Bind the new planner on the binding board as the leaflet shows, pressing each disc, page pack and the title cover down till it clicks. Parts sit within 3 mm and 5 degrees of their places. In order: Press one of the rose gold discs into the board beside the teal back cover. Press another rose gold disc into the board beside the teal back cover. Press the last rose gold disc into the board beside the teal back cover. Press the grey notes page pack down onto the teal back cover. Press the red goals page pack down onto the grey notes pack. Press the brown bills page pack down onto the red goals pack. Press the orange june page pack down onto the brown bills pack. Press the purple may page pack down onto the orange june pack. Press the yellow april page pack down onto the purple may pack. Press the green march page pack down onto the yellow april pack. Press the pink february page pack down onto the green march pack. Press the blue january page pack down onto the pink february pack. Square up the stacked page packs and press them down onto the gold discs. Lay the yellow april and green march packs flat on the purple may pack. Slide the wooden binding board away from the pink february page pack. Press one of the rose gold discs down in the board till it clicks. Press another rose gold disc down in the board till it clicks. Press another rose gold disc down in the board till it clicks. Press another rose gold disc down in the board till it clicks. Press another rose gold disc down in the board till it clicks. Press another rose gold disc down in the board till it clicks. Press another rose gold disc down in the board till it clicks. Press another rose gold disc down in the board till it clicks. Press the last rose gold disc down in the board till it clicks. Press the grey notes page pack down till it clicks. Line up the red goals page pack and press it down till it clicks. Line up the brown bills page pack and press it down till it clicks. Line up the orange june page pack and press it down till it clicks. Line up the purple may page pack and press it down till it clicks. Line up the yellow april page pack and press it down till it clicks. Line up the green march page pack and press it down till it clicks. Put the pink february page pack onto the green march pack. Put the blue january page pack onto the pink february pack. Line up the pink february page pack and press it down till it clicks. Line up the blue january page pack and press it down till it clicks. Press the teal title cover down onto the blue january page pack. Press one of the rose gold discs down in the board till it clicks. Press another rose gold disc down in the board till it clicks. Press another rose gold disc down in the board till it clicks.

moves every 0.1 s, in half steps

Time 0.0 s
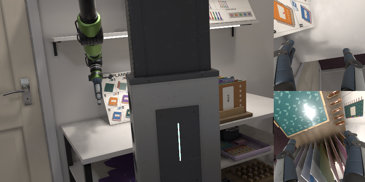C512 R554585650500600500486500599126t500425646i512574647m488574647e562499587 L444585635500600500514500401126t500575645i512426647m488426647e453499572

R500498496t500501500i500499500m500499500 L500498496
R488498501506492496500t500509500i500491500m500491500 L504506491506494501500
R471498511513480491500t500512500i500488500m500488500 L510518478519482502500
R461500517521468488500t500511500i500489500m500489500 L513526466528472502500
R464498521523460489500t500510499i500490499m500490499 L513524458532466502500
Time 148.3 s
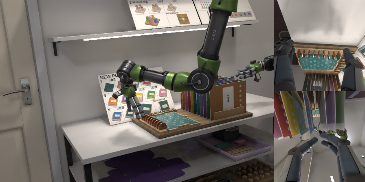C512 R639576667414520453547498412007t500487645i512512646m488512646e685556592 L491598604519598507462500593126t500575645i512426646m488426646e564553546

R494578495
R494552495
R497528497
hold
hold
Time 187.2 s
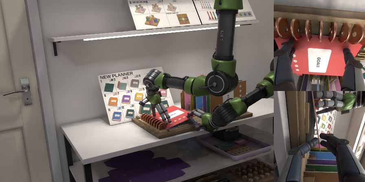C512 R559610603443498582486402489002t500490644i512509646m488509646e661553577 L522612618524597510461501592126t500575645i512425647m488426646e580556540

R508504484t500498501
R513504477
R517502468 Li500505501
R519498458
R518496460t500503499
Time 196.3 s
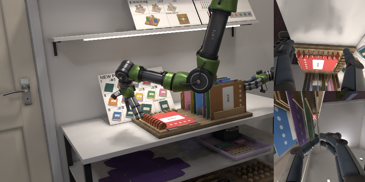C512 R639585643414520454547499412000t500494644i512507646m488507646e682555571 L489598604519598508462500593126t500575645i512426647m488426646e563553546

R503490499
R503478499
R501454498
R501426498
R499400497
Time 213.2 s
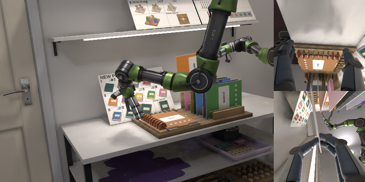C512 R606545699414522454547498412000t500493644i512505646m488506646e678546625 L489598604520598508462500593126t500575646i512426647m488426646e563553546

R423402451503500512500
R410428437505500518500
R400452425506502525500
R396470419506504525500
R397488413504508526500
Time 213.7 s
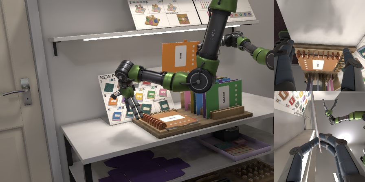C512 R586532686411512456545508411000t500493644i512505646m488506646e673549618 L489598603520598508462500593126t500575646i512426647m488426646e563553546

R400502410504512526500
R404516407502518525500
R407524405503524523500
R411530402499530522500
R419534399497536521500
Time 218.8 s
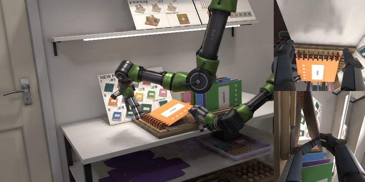C512 R561602604437470571496409458000t500493643i512506646m488506646e663553578 L489598603520598508462500593126t500575646i512426647m488426646e563553546

hold
hold
R504500500
hold
hold
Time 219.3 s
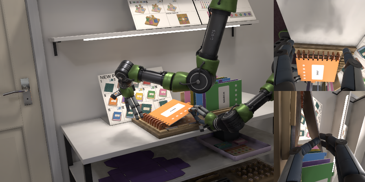C512 R561603604437470571496409458000t500493643i512506646m488506646e663553578 L489598603520598508462500593126t500575646i512426647m488426646e563553546

hold
R502498501502502501500 L521498507
R500498500 L541498517501500498500
R496498498 L557500524
R494496495 L561498526502498496500
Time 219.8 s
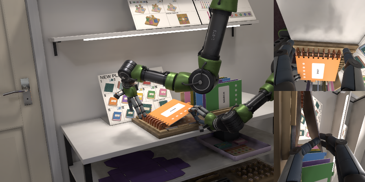C512 R561603604437470572495410458000t500493643i512506646m488506646e662553577 L494598606520598508462500593126t500575646i512426647m488426646e566553545

R492498494 L559498525
R490498493502500501500 L559498525500498496500
R490498493 L559500525
R490498493 L559500525
R494498495499502497500 L559500525502500496500
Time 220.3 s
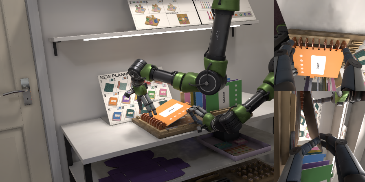C512 R559602603437469572495410457000t500493643i512506646m488506646e659552576 L506598611522597508461501592126t500575646i512426647m488426646e573555544

R496500498498502495500t500522488i500476486m500475484 L561500526502498496500
R500500500493504490500 L561504526
R503504499487506490500 L563512527
R504508500481506493500 L555518523
R505512498475508497500 L546522519
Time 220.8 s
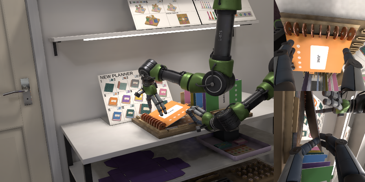C512 R558604603438478575489408463000t500493643i512506646m488506646e659552576 L519600617524597509460501592126t500575646i512426647m488426646e579555541

R506516501474508499500 L530524512
R506516501471508500500 L519526507
R506518501471506500500 L510528502
R504514500471506500500 L506528501
R504510500479504502500 L504528500
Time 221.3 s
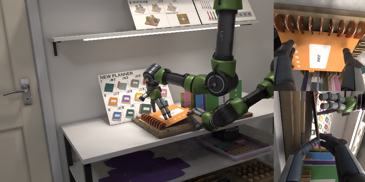C512 R559608603442494581487402484000t500492644i512505646m488505645e662553577 L523606619524597509460501592126t500575646i512426647m488426646e581556540

Rm500477486 L502526501
L503524499
L500518500
L501512498
Li500501500
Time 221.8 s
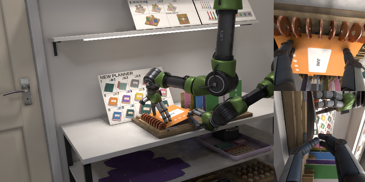C512 R559609603443498582488401489000t500492644i512505646m488505645e663553578 L523610619524597510460501592126t500575646i512425646m488426646e581556540

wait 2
Rt500513494i500488494m500488494 Li500502501
Rt500501500i500499500m500499500
Rt500499500i500501500m500501500
Rt500498500i500503500m500503500 Li500503501
Rt500499499
hold
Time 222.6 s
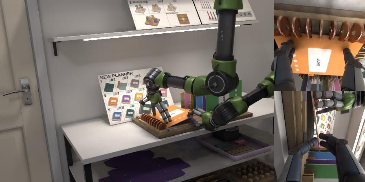C512 R559608603443498582488401489002t500488645i512507646m488508645e663553578 L523611619524597510460500592126t500575646i512425646m488426646e581556540

hold
hold
R501500498 Lt500499499
R506500492t500502500 Li500503502
R509502484t500502499 Lt500499500
R513504477t500503499 Li500504502
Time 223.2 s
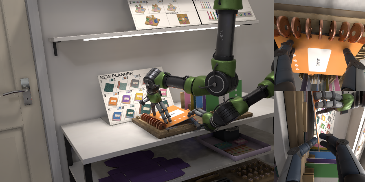C512 R560609602443498582488401489004t500487645i512508646m488509646e663553577 L523611619524597509460501592126t500575645i512425646m488426646e581556540

R517502468
R519498458
R522478462507494499500t500503499 L503498499i500505502
R522448481519486498500i500502500m500501500 L503486499
R521424498530478496500t500499501i500503501m500502501 L515482505500506500500i500503501
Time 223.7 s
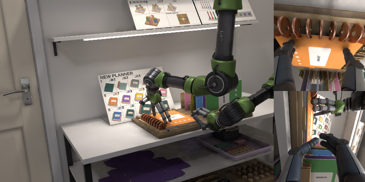C512 R563604595439494579487402482001t500490644i512509646m488509646e666554577 L523610619524597509460501592126t500575645i512429648m488426646e581556540

R519412507536474499500t500498502m500503501 L541488517500514500500i500501500
R517410506539472502500i500503501 L564496527498522499500t500501500i500498499
R517412506540472505500t500498500i500502500 L575502532498526499500i500497498
R515414505540472505500t500499500 L564506527498522499500i500497499
R517416506540472505500 L541516517
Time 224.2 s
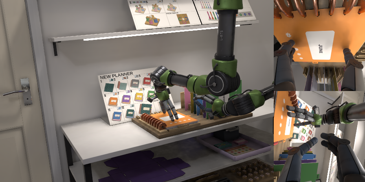C512 R566585597425474560494411455007t500487645i512512647m488511646e682556583 L535610624525597504475503597126t500576645i512426647m488426646e582556539

R518416508540474503500 L517524506
R520418509542474504500 L504528500
R521420512540474503500 L501526498501500498500
R523422517541472501500 L502534496
R523424526540474499500 L502536496i500503501
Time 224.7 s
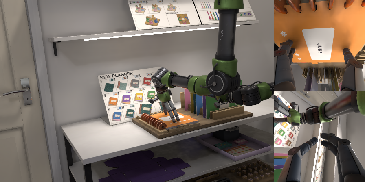C512 R570567598415459534507428431007t500487645i512512647m488511646e697555588 L536612625525597505475501597126t500574646i512423645m488426646e581556540

R524426533541474497500
R525428540540476494500 L503526493t500501500i500505502
R528430548539476492500 L503512493i500506502
R533432557538478489500 L503504495i500506503
R541434565540478485500 L503502495i500506503
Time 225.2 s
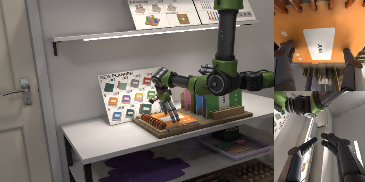C512 R577552607409458506517450415007t500487645i512512647m488511646e713551583 L536612625526597504476502597126t500576645i512425646m488426646e582556540

R552436573539480483500 L503500497
R563438579539482483500 L509500500i500506502
R573446586538482480500 L512502503
R580456590538484480500 L514502504t500498500
R588472591535484476500 L506494501
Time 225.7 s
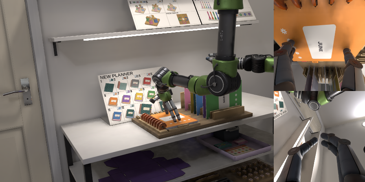C512 R591541625405474483524473407007t500487645i512512647m488511646e713548561 L537612625526596504476503597126t500576645i512427647m488426646e582556539

R595486590534484478500 L494476495
R603502587532484477500 L472456485t500499501i500502501
R609518583529486476500 L440434472i500498499
R610532577526486477500 L413432460t500501500i500496499
R610544573522486477500 L395442450501496503500
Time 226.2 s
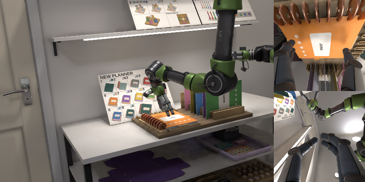C512 R613544642405496470531489405007t500487645i512512647m488511646e692552558 L527601621526596504476502597126t500575646i512427647m488426646e580556541

R608552567519486478500 L385462445500492504500
R605560564516486479500 L379480442499488506500
R600568559514486480500 L375492440499486506500
R595578557513486482500 L376498439499484506500
R582590551511484485500 L385498445499486506500
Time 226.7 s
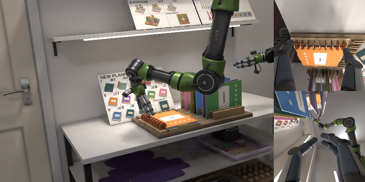C512 R635558655409514461539495408007t500487645i512512647m488511646e683555574 L501598609522597507467501594126t500575645i512426647m488426646e570554545

R568604543510484487500 L405498454499488506500
R546616530509486491500 L434498467500492504500
R521626512509488495500 L464500481
R503612499507492499500
R496572494504494500500
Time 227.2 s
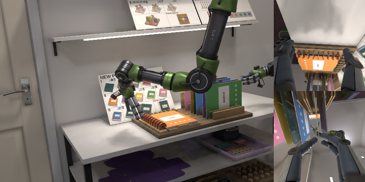C512 R642583660414520454547498412007t500487645i512512647m488511646e685556586 L489598603520598508462500593126t500575645i512426647m488426646e563553546

hold
hold
R501500498
hold
R494500495
R475500486
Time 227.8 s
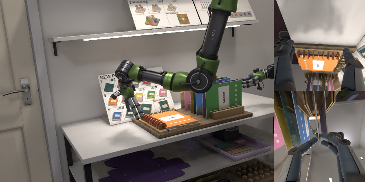C512 R641585660414521453548499412007t500487645i512512647m488511646e685556587 L489598603520598508462500593126t500575645i512426647m488426646e563553546

R461500480500502500500
R459498479
R468498483 L501498498
R479498488
hold
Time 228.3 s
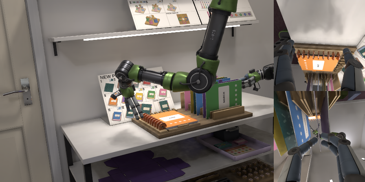C512 R634585656414521454547498412007t500487645i512512647m488511646e684556582 L489598603520598508462500593126t500575645i512426647m488426646e563553546

R495500496
hold
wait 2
Rt500503500i500497500m500497500
Rt500505500i500495500m500495500
Rt500505500
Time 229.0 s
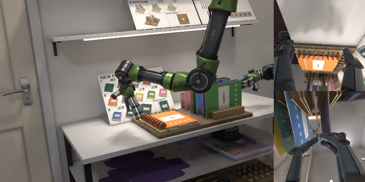C512 R633585656414521454547498412003t500489646i512510647m488509647e684556582 L489598603520598508462500593126t500575645i512426647m488426646e563553546

Rt500505500i500495500m500495500
Rt500504498i500497499m500497499
Rt500515491i500488494m500488494
Rt500525484i500480489m500480489
Rt500528481i500478487m500478487
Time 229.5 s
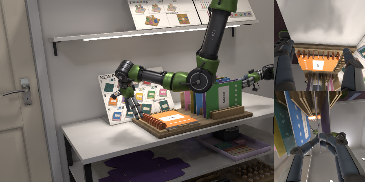C512 R633585656414521454547498412000t500493644i512507646m488507646e684556582 L489598603520598508462500593126t500575645i512426647m488426646e563553546

Rt500527483
R503498499i500478488m500478488
R503496499
R503486499
R501472498
R501442498
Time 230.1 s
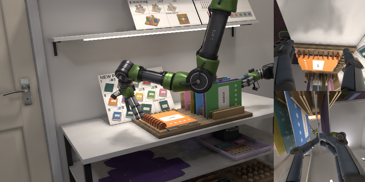C512 R633583656414521454547498412000t500493644i512506646m488506646e684556581 L489598603520598508462500593126t500575645i512426647m488426646e563553546

R501414498
R499390497
R495376496
R486368491
R477366487
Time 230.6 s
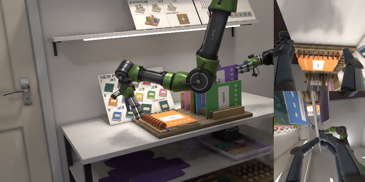C512 R632561656414522454547498412000t500494644i512506646m488507646e684556580 L489598603520598508462500593126t500575645i512426647m488426646e563553546

R462368478
R451376473t500526484m500477487
R444404463492504512500
R445438457483512523500
R445466448475516530500
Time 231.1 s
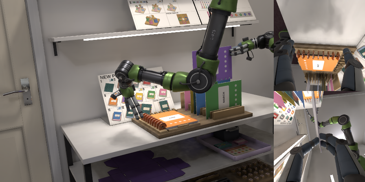C512 R622538650412516455545497411000t500494644i512506646m488507646e685556577 L489598604520598508462500593126t500575645i512426647m488426646e563553546

R444478444472520533500
R441484442471520535500
R439490441470520532500
R437496440469520530500
R437502440466520526500
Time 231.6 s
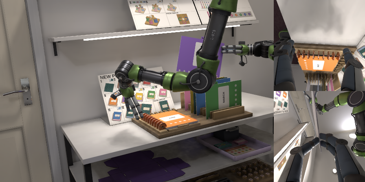C512 R608534638406486468534487407000t500494644i512506646m488507646e693552558 L489598603520598508462500593126t500575645i512426647m488426646e563553546

R435510439465522524500
R435520439463524523500
R433532436462524520500
R429542434461524517500
R425548433462524516500
